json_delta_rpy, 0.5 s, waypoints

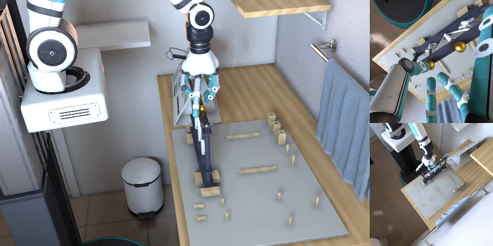R 439 7 1043, 0 0 -100, 100 -8 0, 20, tips 0 -19 146, 109 -35 133, 12 15 147, -10 14 148, -110 -36 131. Camera 199 -989 1635, 15 82 -55, 97 -22 -6

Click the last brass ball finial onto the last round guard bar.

{"arm": {"position": {"x": -6.1, "y": 27.9, "z": 17.2}, "rotation": {"roll": -0.2, "pitch": 0.1, "yaw": 10.3}, "grip": 0.38, "thumb": {"thumb_x": 0.0, "thumb_y": -19.0, "thumb_z": 0.0}, "index": {"index_x": 4.0, "index_y": -1.0, "index_z": -4.0}, "middle": {"middle_x": 11.0, "middle_y": 16.0, "middle_z": 0.0}, "ring": {"ring_x": -12.0, "ring_y": 17.0, "ring_z": -2.0}, "little": {"little_x": -2.2, "little_y": -0.4, "little_z": -2.2}}}
